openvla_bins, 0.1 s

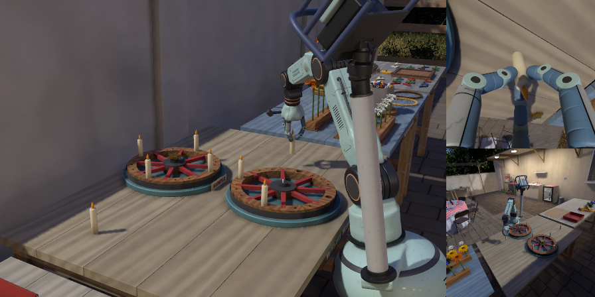R 280 -47 1956, 7 87 49, 48 -46 75, 15, tips 0 -13 147, 14 9 147, -14 8 146. Base. Camera 753, 1 -94 -34

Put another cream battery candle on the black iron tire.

129 131 107 128 128 128 0 128 128 128 128 128 128 128 128 128 128 128 128
